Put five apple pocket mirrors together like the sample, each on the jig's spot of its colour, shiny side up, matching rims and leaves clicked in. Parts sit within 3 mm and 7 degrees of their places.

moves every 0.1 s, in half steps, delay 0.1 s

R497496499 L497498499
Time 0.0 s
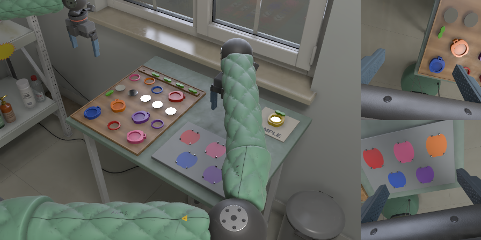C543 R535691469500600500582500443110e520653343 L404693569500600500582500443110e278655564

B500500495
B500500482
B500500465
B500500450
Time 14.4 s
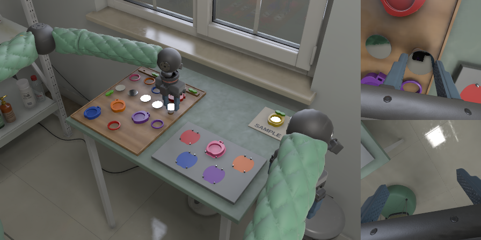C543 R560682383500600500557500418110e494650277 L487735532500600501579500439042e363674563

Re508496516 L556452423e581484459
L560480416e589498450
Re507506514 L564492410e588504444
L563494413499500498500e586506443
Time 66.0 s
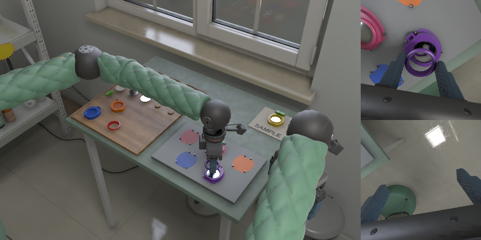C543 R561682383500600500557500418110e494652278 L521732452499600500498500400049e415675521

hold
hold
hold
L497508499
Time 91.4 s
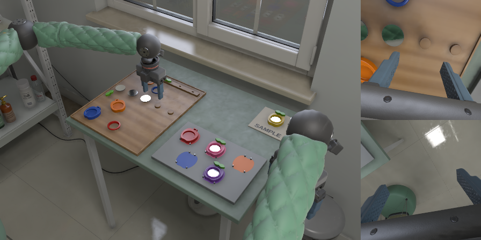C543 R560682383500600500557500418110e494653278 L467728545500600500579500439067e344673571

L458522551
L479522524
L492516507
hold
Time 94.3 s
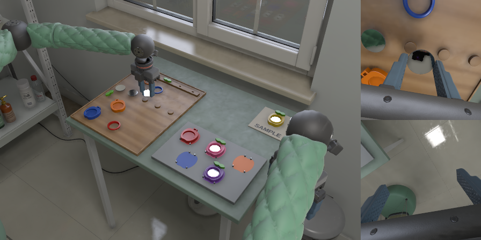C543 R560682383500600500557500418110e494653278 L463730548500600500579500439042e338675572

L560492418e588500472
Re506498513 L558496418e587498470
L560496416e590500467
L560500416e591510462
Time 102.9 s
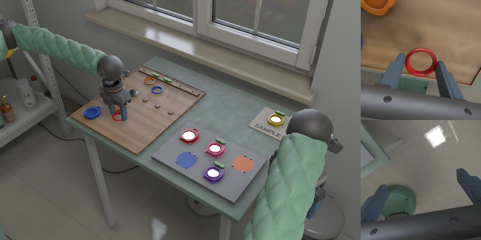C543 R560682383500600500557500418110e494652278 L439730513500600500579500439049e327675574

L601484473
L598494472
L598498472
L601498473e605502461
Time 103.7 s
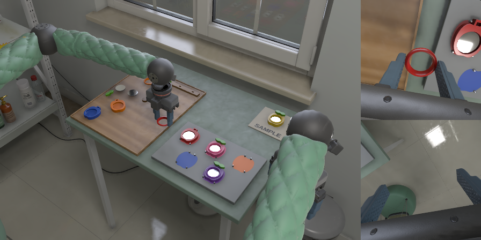C543 R561682383500600500557500418110e494653278 L483728502499600500579501439049e368673561

L589514475e585508447
L576524480
L549528489
L522526497
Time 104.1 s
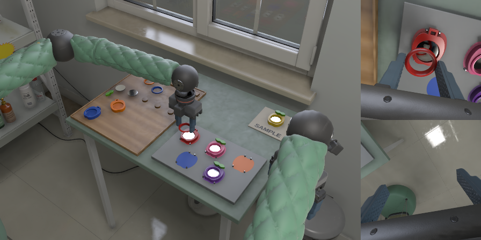C543 R561682383500600500557500418110e494654278 L501732496499600500579501439049e385674551

L504516501
hold
hold
hold
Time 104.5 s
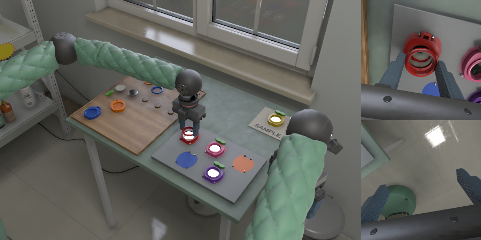C543 R560682383500600500557500418110e494654278 L503735496500600500579500439049e387677549

L496508499
L496518501
L496520501
L498514501
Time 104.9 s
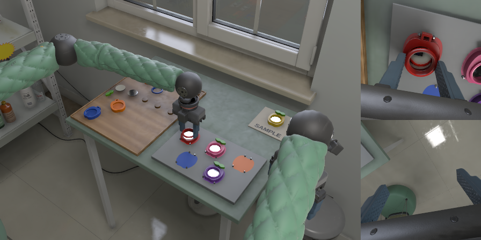C543 R561682383500600500557500418110e494654278 L503737496500600500579500439049e387678549

L497506499
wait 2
L496500501
L496500501500500500510
L498500501500500500507
L498500501
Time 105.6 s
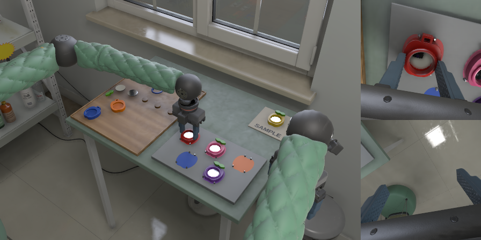C543 R560682383500600500557500418110e494654278 L503739496500600500579500439049e387679549

hold
L496498501
L498490501
L497482499
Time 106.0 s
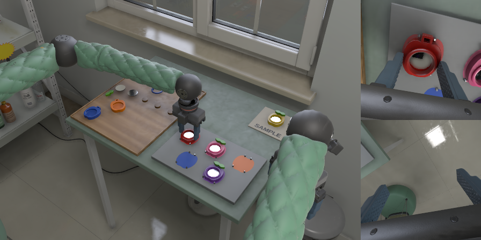C543 R561682383500600500557500418110e494654278 L503739496500600500579500439056e387679549

L497482499
L496490499
hold
hold
L498496501500500500481
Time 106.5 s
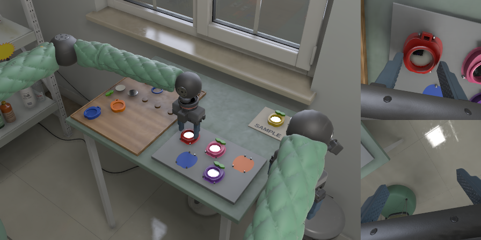C543 R560682383500600500557500418110e494654278 L503737496500600500579500439056e387678549

hold
hold
hold
L498498501
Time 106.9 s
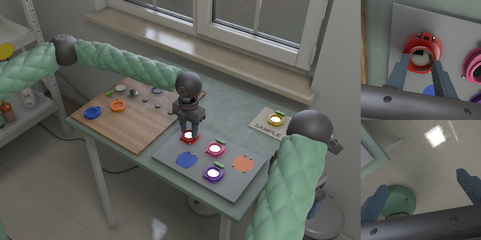C543 R560682383500600500557500418110e494654278 L503737496500600500579500439037e387678549

L498504501
L496512501
L496522501
L496532501e509518490
L496534501
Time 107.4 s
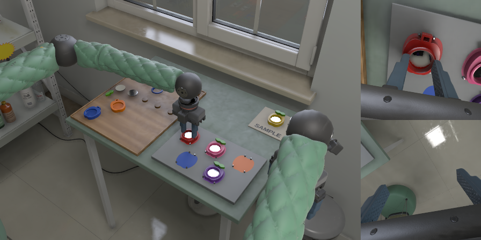C543 R560682383500600500557500418110e494654278 L503738496500600500579500439037e387679549

L498530501
L496510499
L496492499
L496490499
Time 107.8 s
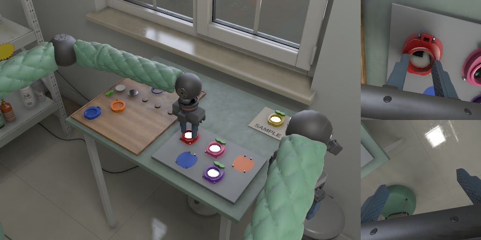C543 R560683383500600500557500418110e494652278 L503738496500600500579500439037e388678549

L496490499
hold
hold
hold
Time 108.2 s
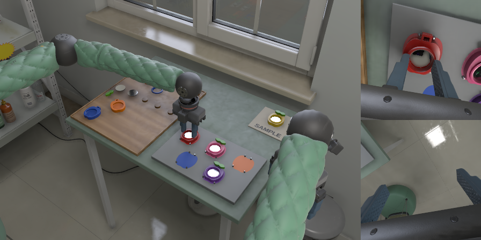C543 R561682383500600500557500418110e494652278 L503737496500600500579500439037e387678549

hold
L496474512500500500517
L492452526
L484448557
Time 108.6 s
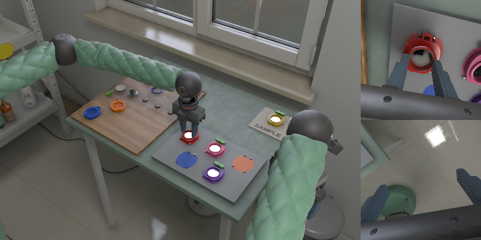C543 R561682383500600500557500418110e494652278 L502735497500600500579500439037e387677549

L476462583
L471480599e461492526
L472492603
L474496602500498500500
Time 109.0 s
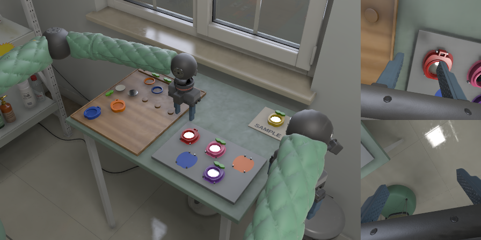C543 R560682383500600500557500418110e494652278 L498728512500600500579500439054e379673555

L474496602
L472498601e472502516
L471498605
L471496605
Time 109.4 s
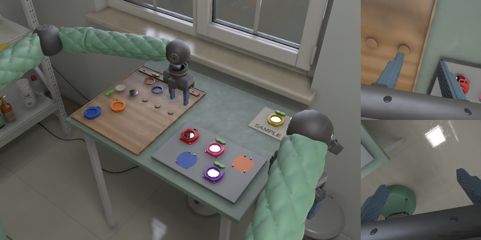C543 R561682383500600500557500418110e494653278 L493728534500600500579500439054e369673561

L472498603500498500500
L473498605e484504508
L473498600e487498506
L471498605
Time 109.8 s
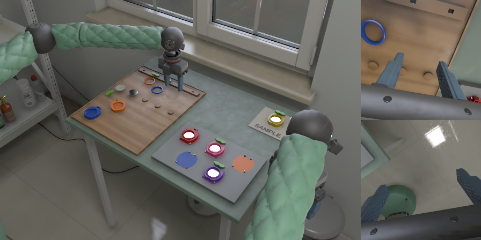C543 R560682383500600500557500418110e494652278 L488728556500600499580500440054e361674564

L472500603
L474506596502498499500
L477518580
L483524555e511512496
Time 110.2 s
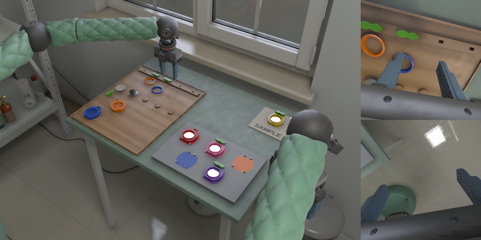C543 R560682383500600500557500418110e494653278 L483728577500600500580500440054e356674567

L491522529
L496512508
L496506501
hold
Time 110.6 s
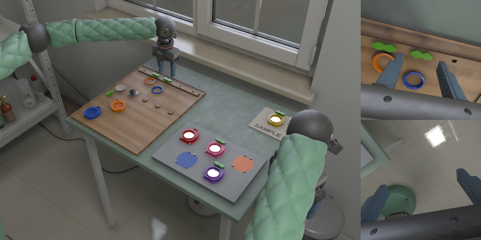C543 R560682383500600500557500418110e494652278 L481733585500600500580500441054e354675567

hold
L497506499
L497516499500502500500
L497526499
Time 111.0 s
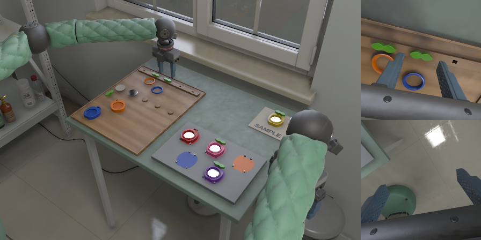C543 R560682383500600500557500418110e494652278 L481734585500600500580500440054e354675567

L497530499
L497526499
L498518501
L498508501499500498500
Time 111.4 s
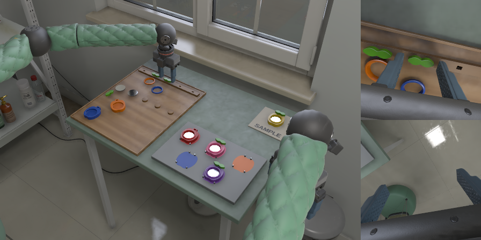C543 R561682383500600500557500418110e494652278 L481740585500600500580501440054e355679567

hold
hold
hold
L497498499500500500479
hold
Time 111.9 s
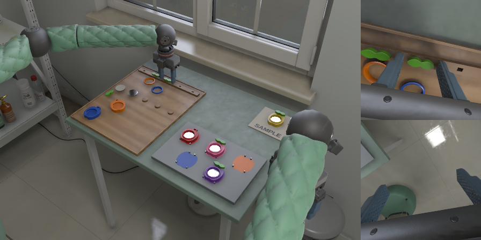C543 R560682383500600500557500418110e494652278 L481741585500600500580500440054e354679567

hold
hold
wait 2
L498468494500500500490
L503440484
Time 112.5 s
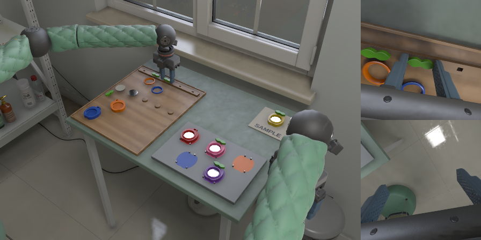C543 R560682383500600500557500418110e494652278 L481741584500600500580500440040e354679567

Re507500514 L513428453e530472489
L522442423e542478486
L532460402500502500500e548486481
L533484395
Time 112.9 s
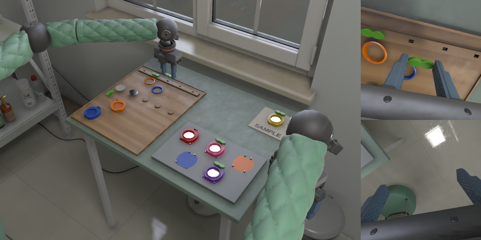C543 R560682383500600500557500418110e494652277 L484729575500600501580500440040e357674566

L535496393
L533498395
L533496393500502500500e560508471
L532496391e559504469
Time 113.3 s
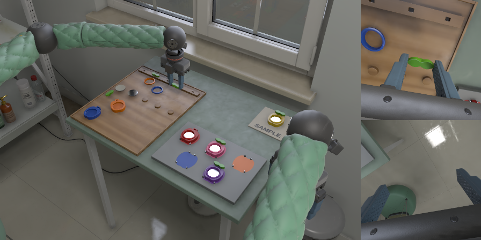C543 R561682383500600500557500418110e494652278 L492728553500600501579500439040e365674563

Re506502513 L534496391e563504463
L534498391497502499500e566506464
L534500391
L534496397
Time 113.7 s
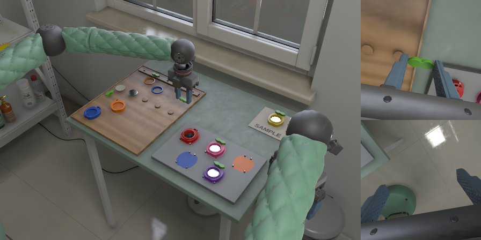C543 R560683383500600500557500418110e494653278 L499728530500600500579500438040e375673557

L532500398
L528506410e563510455
L519512432500502500500
L510514463
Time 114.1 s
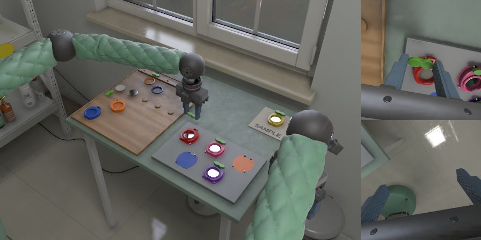C543 R561682383500600500557500418110e494652278 L507729508500600500578500438040e386674550

L501516485
hold
hold
hold
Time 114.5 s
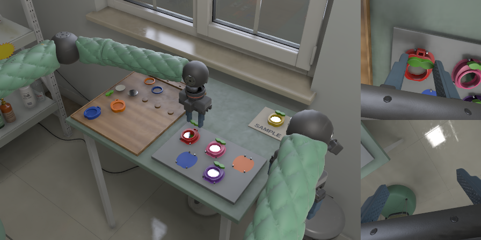C543 R561682383500600500557500418110e494651278 L508731503500600500578500437040e389675548

hold
hold
L498502501
L496510501500498500500
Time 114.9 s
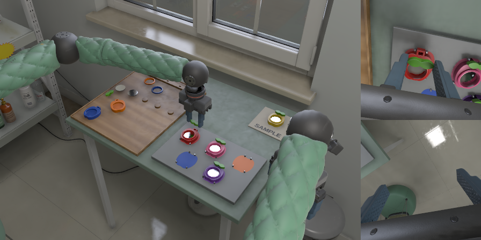C543 R560682383500600500557500418110e494651278 L508731503500600500578500437040e389675548

L496518501
L498520501
L498518501
L497514499
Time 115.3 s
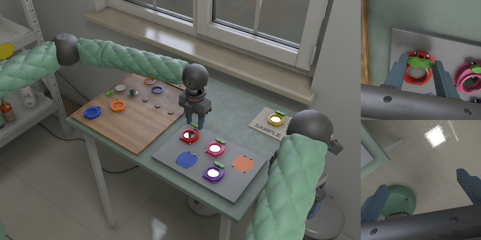C543 R560682383500600500557500418110e494651278 L508735503500600500578500438040e389677548

L496512499
L496510499
hold
L498500501
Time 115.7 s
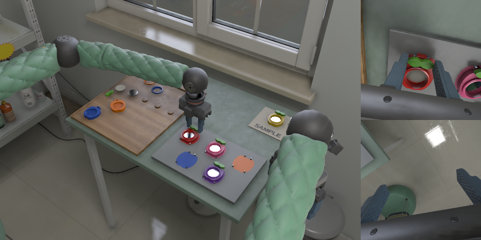C543 R560682383500600500557500418110e494651278 L508738503500600500578500438040e389679548

hold
hold
L498508501
L498516501
L498520501
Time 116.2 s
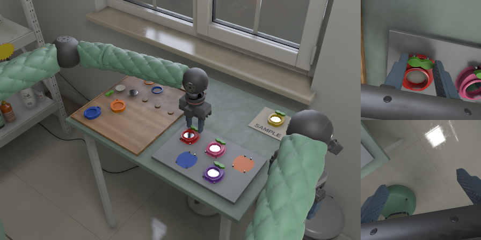C543 R560682383500600500557500418110e494651278 L508738503500600500578500438040e389679547

L498524501
L498526501
L498524501e508508493
L498512501500498500500e510504492
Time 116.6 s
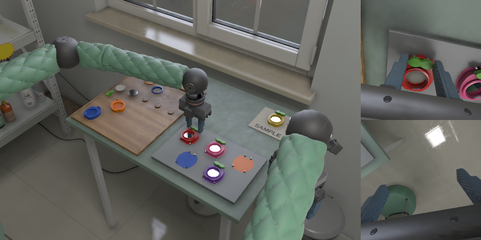C543 R560682383500600500557500418110e494651278 L508739503500600500578500438040e389680547

L498500501500496500500
L498498501
hold
hold
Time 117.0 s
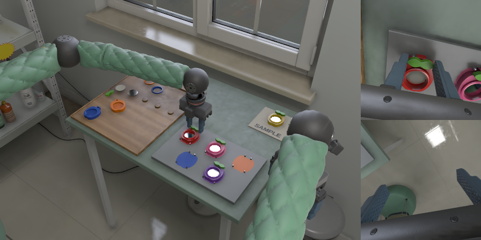C543 R561683383500600500557500418110e494652278 L509738503500600500579500439040e389679547

hold
L496498499500500500535
hold
hold
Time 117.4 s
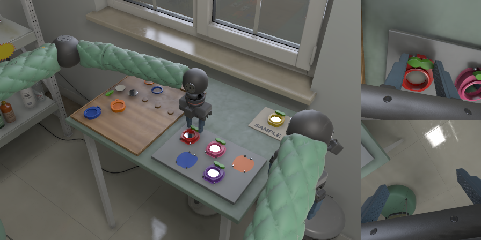C543 R560682383500600500557500418110e494652278 L509738503500600500580500439040e389679548

hold
hold
hold
L496492501
L489468506
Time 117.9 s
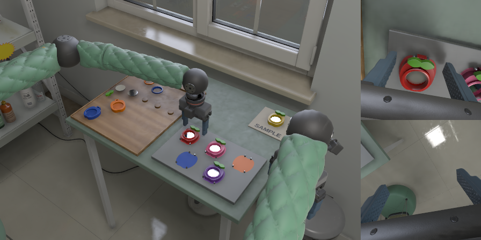C543 R560682383500600500557500418110e494652278 L508739503500600500580500439075e389679548

L475446513500498500500
L446442527500490500500
Re506502513 L418456543500482500500e437486543
L400476554500474500500e418492552
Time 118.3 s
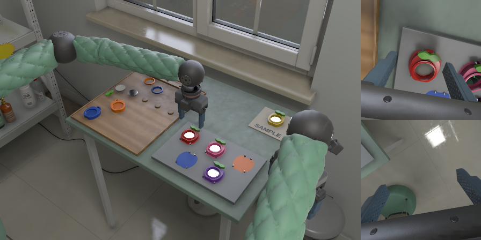C543 R561682383500600500557500418110e494652278 L503730506500600500581500442075e384675552

L396490553500466500500e413504549
L396498553498462501500e410508546
L398498554498462501500
L396500555501460502500
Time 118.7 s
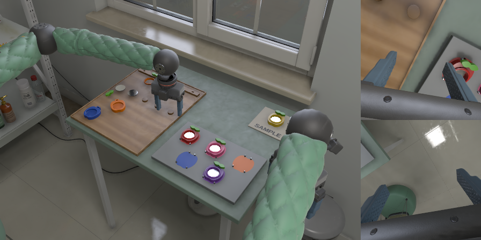C543 R560682383500600500557500418110e494651278 L482727517501600500592499462075e364673563

L396498553501460502500
L398496553498462501500e404506529
Re509508514 L396498555498462501500e402502528
L396498555500462500500e404500521
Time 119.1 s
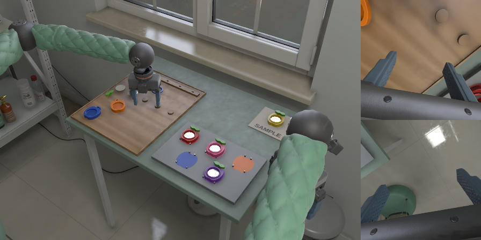C543 R560682383500600500557500418110e494651278 L461727529500600500599500490075e341674571

Re507508514 L398502553500464500500e402508517
L405506550500470500500e407506511
L413514547500478500500
L438526530499488503500
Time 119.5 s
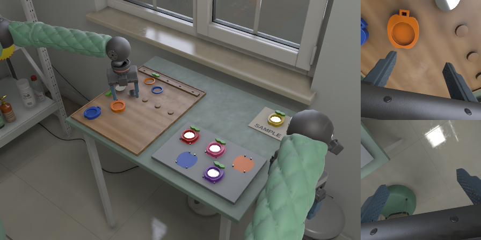C543 R561682383500600500557500418110e494652278 L440728540501600500599499516075e317674575

L467526516
L489516506
L496504501500500500500
hold
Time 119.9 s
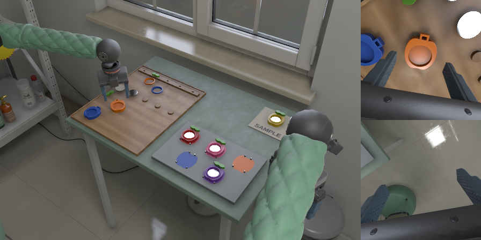C543 R560682383500600500557500418110e494652278 L431733544500600500598500521075e309676576

hold
L497512499500498500500
L497528499
L498536501500498500500
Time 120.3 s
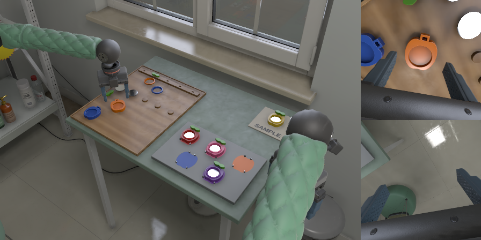C543 R560682383500600500557500418110e494652278 L431734544500600500598500522075e308676576

L498534501
L497524499
L497518499
L498508501
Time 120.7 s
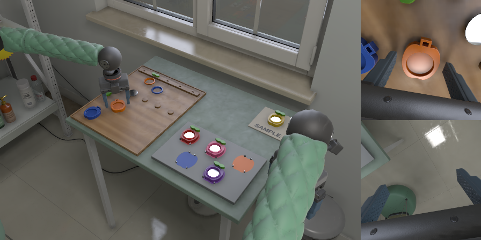C543 R560682383500600500557500418110e494652278 L431741544500600500597500522075e309679576

hold
hold
hold
L497498499500500500479
hold
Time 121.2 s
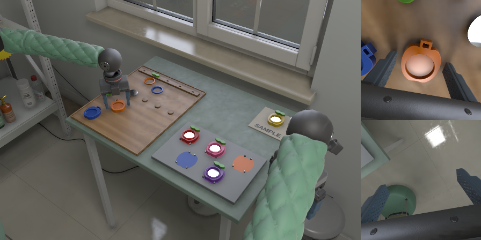C543 R560682383500600500557500418110e494652278 L431743544500600500597500522075e309680576

hold
hold
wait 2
L501468497
L510440492e522478501
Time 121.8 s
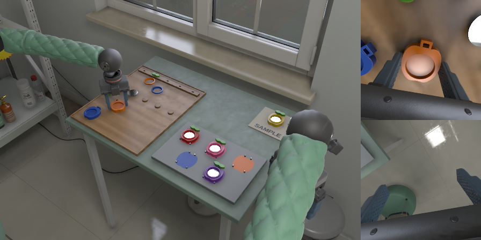C543 R560682383500600500557500418110e494652278 L431743544500600500597500522059e309680576

L534426476502502499500e549470500
L558434459500504500500
L578454445500508500500
L586478438500512500500
